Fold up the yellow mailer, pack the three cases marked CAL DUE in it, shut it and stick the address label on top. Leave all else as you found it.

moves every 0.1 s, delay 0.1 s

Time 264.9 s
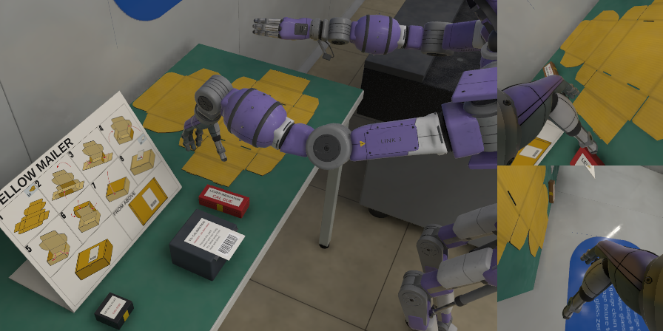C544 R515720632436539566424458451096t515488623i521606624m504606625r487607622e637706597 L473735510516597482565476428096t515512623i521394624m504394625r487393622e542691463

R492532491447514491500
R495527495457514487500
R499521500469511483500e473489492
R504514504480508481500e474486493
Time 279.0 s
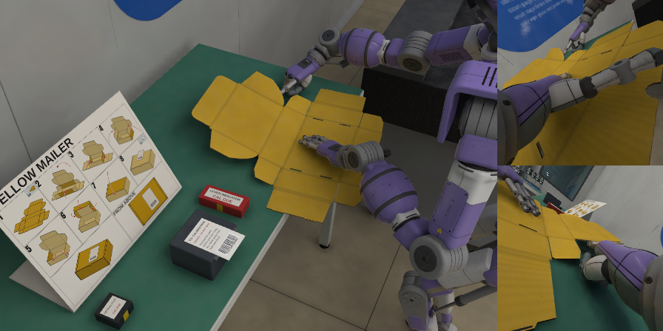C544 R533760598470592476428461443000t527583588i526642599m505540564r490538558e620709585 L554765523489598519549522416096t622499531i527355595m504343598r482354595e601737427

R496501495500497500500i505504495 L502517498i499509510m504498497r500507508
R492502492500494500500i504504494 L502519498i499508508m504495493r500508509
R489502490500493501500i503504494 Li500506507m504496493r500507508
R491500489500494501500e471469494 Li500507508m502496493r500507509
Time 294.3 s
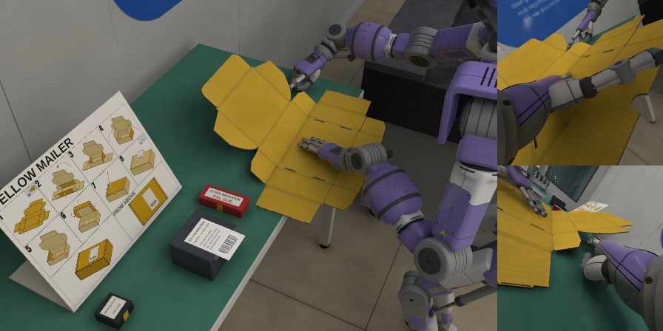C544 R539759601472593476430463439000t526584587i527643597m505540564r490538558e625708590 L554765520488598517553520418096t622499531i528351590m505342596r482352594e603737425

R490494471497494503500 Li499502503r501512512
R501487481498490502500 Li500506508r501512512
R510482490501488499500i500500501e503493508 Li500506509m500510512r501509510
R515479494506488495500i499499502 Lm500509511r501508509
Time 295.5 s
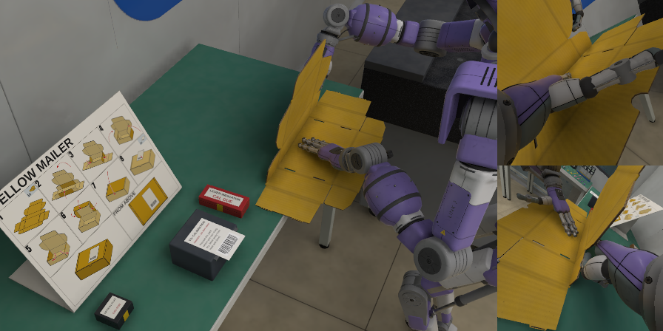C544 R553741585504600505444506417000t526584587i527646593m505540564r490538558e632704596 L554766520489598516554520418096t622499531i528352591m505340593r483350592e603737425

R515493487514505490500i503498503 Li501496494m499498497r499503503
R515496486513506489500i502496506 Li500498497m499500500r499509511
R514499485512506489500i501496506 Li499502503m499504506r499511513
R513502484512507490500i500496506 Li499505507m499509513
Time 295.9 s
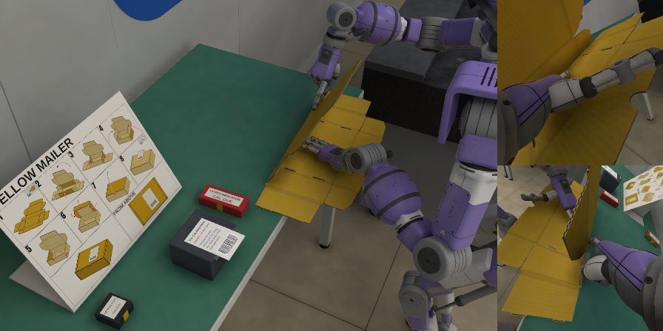C544 R560738580520595524440531426000t526584587i528645595m505540564r490538558e633702598 L555767520490598515554518418096t622499531i528348586m504337589r481349588e602737426

R512505485511507491500i499495507 Li499506509m500511515r500511513
R509508489508506492500i498495506 Li499510513m500511514r501509511
R506509493505503494500i500499501 Li499511513m501511514r501507509
Ri504504494 Li499511513m502512514r502506508
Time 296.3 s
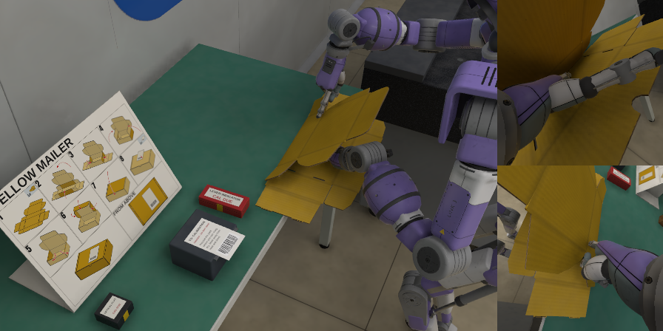C544 R565738575533588533437547438000t526584587i523643598m505540564r490538558e630702596 L554765521489598516553520418096t622499531i527353593m504341595r481352593e602737426

R501507501i510504495 Li499511512m503512514r503505507
R497504504499497499500i512504495 Li499511512r504505507
R493500508496495502500i512503494 Li499509509m503512513r504507509
R489496514493492505500i512503494 Li498508508m502512513r504509509
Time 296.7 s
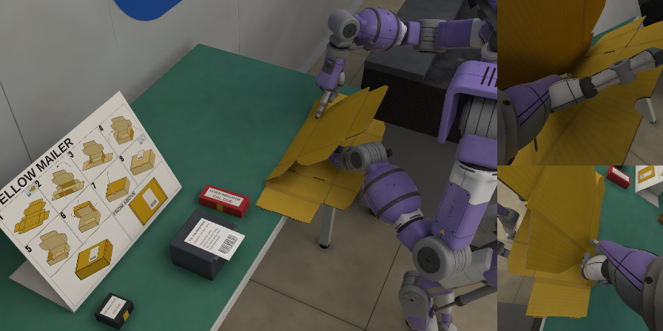C544 R564739576531590532437545437000t526584587i526648592m505540564r490538558e630703596 L554765521488598517554521418096t622499531i528355595m505343598r483353596e602737426

R485494517491491508500i509499499 Li497507507m501512513r502503503
R483498518489492510500i502492509 Li496508509m500512513r501500500
R484503517488493510500i495490513 Li495509509m499512513r500502501
R483506518487494510500i488493510 Li495510510m499512513r499502502
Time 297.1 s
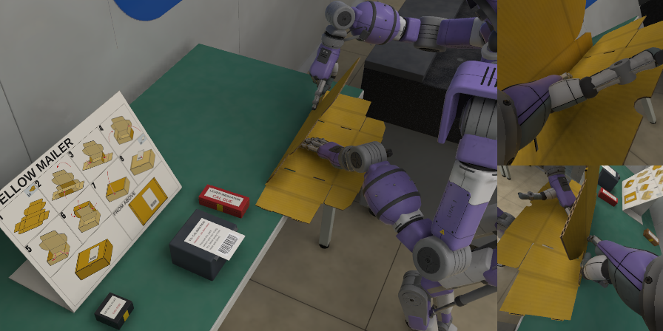C544 R557738582517597520440526424000t526584587i534645593m505540564r490538558e632702597 L554765521488598517553521418096t622499531i527355595m505343598r483353595e602737426

R482509517487495510500i488496506 Lm499512513r498502502
R481511514487498510500i488496504 Li497511511r499505505
R482513513487500510500i493499501 Li498511511m501512513r500507507
R483514512489501509500i502503497 Li500511511m503512513r502508509
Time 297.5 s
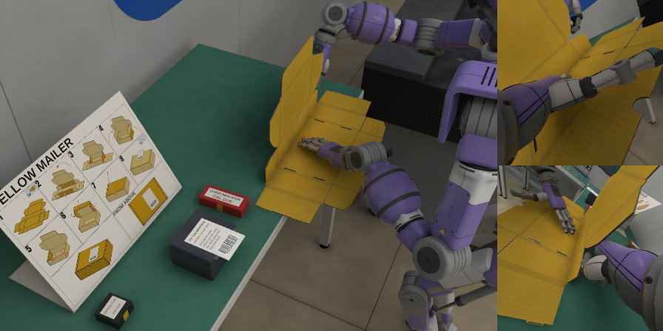C544 R549742588501600500442500419000t526584587i519639602m505540564r490538558e630703596 L554765521489598517553521418096t622499531i525356596m503344598r481354596e602737426

R485513510492502507500i508505495 Li501511511m504512513r503506507
R488511508495503504500i508503496 Li502511511m505512513r504504506
R493510510498505502500 Lm505513513
R500507515500505501500 Lm503512513r502505506
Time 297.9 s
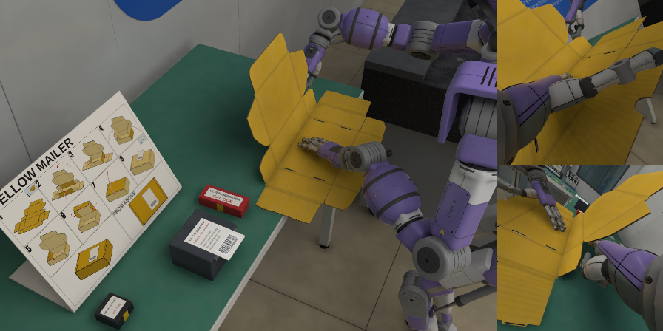C544 R543747592492599489440486421000t526584587i526643597m505540564r490538558e626705593 L554765521488598517553521418096t622499531i528356597m505344599r483354597e602737426

R508506523500506500500 Li498511511r500504504
R516504531501506499500 Li497510510m500512513r498499498
R522502537502506499500 Li495510510m498511512r496497496
R523501538502507498500 Li495510510m497510511r495499497
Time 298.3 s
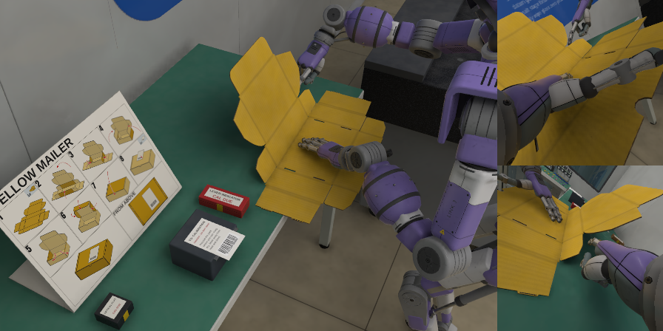C544 R548749604491599490433487427000t526584587i526643597m505540564r490538558e629704594 L554765521488598518554521418096t622499531i528356597m505344599r483354596e602737426

R520502533502506498500 Li495510510m498509510r497501500
R514502524501504499500e509493508 Lm499508509r501503503
R508501514501502499500 Li498510510m501508509r503502503
R503500506 Li500510510m503508509r505503505
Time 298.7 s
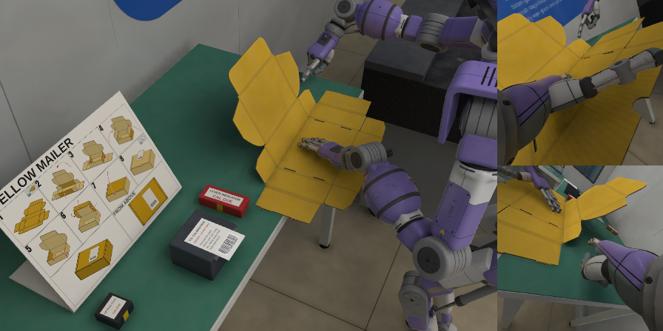C544 R556750616492599493427489432000t526584587i526643597m505540564r490538558e634702599 L554765521489598517553521418096t622499531i525355596m502343598r480354595e602737426

Li502510511m505509511r507504506
Li502511511m505511512r507505506
Li502511511m504512513r507507508
R503501499500501500500 L502511496492502495500i500509509m502509510r504508508
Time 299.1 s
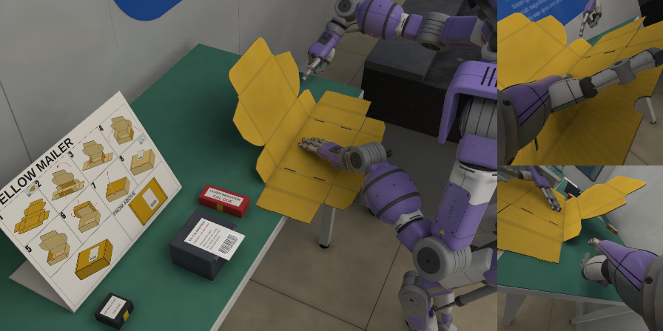C544 R556750617493600493427490432000t526584587i526643597m505540564r490538558e635701599 L554765521488598517554521418096t622499531i528356596m506344599r484354596e602737426

R511502496 L500509493489506493500i498509509m500510511r502507508
R522504492499502501500 L498506490486511492500i495509509m498511512r499506506
R534505487499503501500 L496503488484514492500i494509509m496511512r497505505
R543506483499504500500 L494502487483514491500i493509509m496512513r495503502
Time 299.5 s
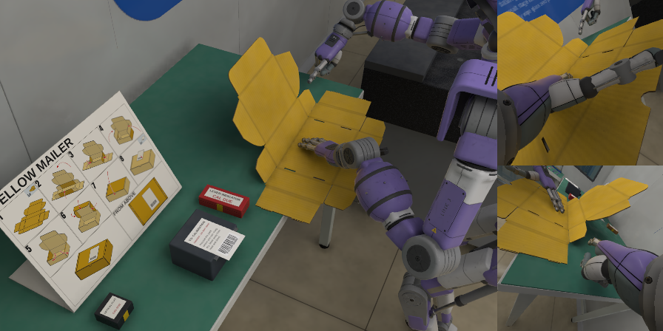C544 R563751615492599493425489434000t526584587i526643597m505540564r490538558e643704600 L552763519493599511546513412096t622499531i527356597m504344599r483355598e596736425

R549507481499504500500 L492500487482515491500i495509509r496503503
R550507480499504501500 L490500487482515491500i498509509m501512513r498503502
R549507480499504501500e563485499 L489500488483515492500i502509509m506512513r501502502
R548507480498504501500 L488501490483515493500i506508508m509512513r503501502
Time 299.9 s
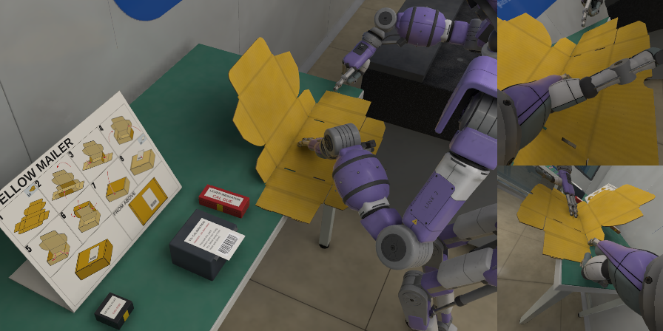C544 R585753606491599494421489439000t526584587i526643597m505540564r490538558e671706601 L549758515500600496526496404096t622499531i523357598m500343598r480356598e581730427

R545506482498504501500 L489502491484514495500i508507507m512512513r504501503
R542506483499503500500e542463500 L491504492486514496500i508506505m512513513r504502503
R536507483499503500500e532462501 L492505493487513496500i505504504m512513513r502501501
R531507482498503501500e527475495 L493505494487513497500i501502502r500500499
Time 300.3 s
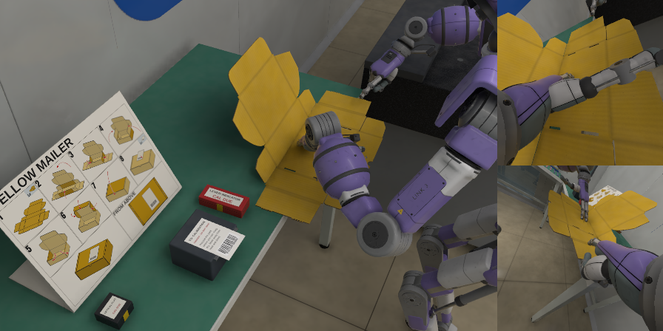C544 R604756598489599493418487444000t526584587i526643597m505540564r490538558e693693600 L543755513500599485507485401096t622499531i531359599m506343597r485356599e570725431

R530508479498502501500e529497483 L493505494487514497500i495500500m507512513r496498497
R531512472498503502500 L492505495486516498500i490499499m504512513r493498497
R532516465498504503500 L490505496485518499500i489499499m502512514r492499497
R529518460497504503500 L489504497485519499500i489499499m501512514r493500499
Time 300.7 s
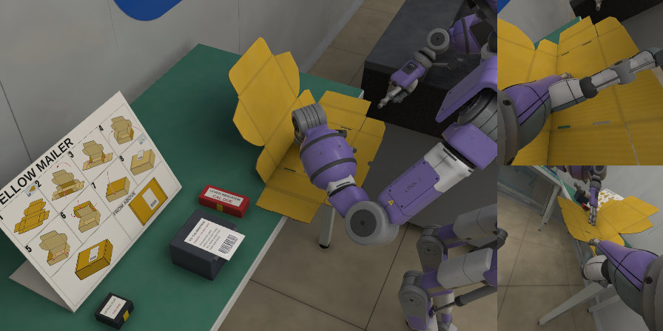C544 R617760587485598491416483448000t526584587i526643597m505540564r490538558e707689594 L538754512497597477489477403096t622499531i526357597m505341595r481354596e564722435

R523519455497504504500 L488504498485519499500m502512514r498501501
R508519454498505504500 L489505500486517499500i500501501m504511514r503501503
R494520453498506503500 L491506500486515500500i509502503m506511514r507502503
R483517459498506502500 L496508499488510500500i511502502m509512514r511503504
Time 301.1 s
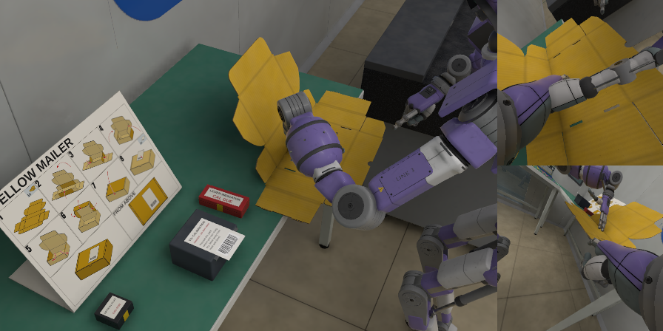C544 R624768567478597490414476455000t526584587i526643597m505540564r490538558e719694578 L532752513490595470467469411096t622499531i520356596m502340593r478354596e557717442

R477514465498505502500 L501509498i511502501m511511514r512504504
R474508476499503502500 L503510496490503500500i512500498m511512514r512504504
R472502486500502500500 Li508500498m512512514
R477488495501499498500 Li499499499m511512514r501503504
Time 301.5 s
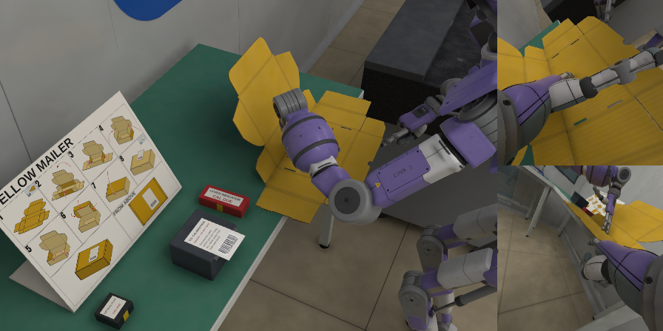C544 R613773554475596490412473462000t526584587i526643597m505540564r490538558e716707572 L531751513489595469464467412096t622499531i535357596m504340593r489355597e556715445

R484474499501495496500 Li492499501r493503504
R486464506503491494500i500501500e480501524 Li492499501m509512514r488503504
R482458513504488491500i499501500e469499537 Li495501501m508512514r488503503
R477460517506488489500i496502498 Li496499499r488502501
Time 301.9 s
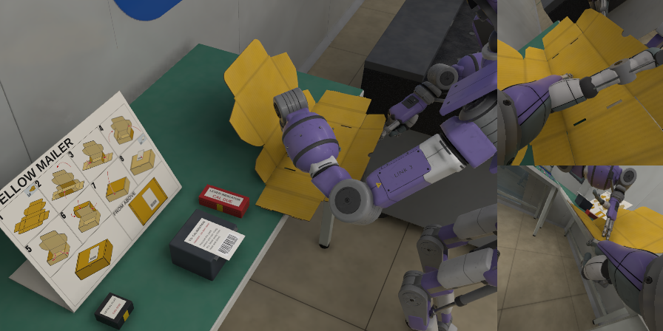C544 R607762554484598492414482452000t526584587i529641600m505540564r490538558e709712574 L531751513490595470465468412096t622499531i529355596m504340593r483356599e556715445

R474465518507489488500i493505494r500500501 Li495498497m510512514r491497494
R469469514508492486500i492508490e433512529 Li495499498m511512514r494496494
R465475507509496485500i494508489r501501502e424517516 Li500499499m512512514r500495494
R463480502510499485500i494506491e420512511 Li504497495m512512514r510495494
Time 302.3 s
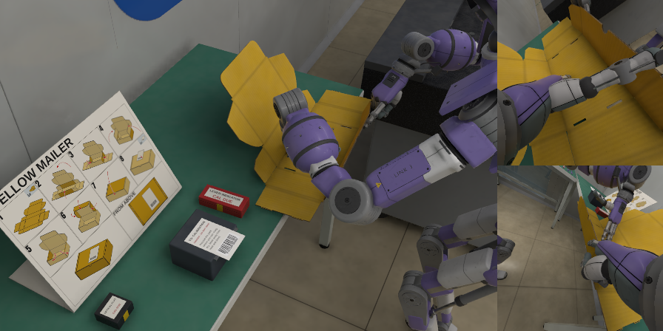C544 R596748560503600503421504438000t526584587i526643598m505540564r490537559e686714590 L531751513490595469464468412096t622499531i523355596m504340593r474355597e556715445

R463487500511502485500i495504494r501500500e423503507 Li506496494m512512514r512495494
R470495499509504487500i496504494r500500499 Li503498497m511512514r512495493
R477500500508504489500i499504494 Li500499499r508496493
R487500501506502492500i501504494r499500499 Lm510512514r499501501
